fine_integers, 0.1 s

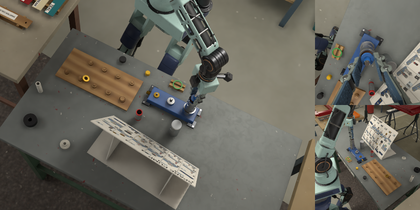R 298 391 188, 0 -1 -100, 53 85 -1, 31. Base. Camera 978 559 1495, -38 -18 -91, -64 75 12
29780,39090,18832,8687,30171,-97,3078,0,0,0

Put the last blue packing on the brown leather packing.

29764,39093,17707,8689,30169,-52,2201,-2,1,0
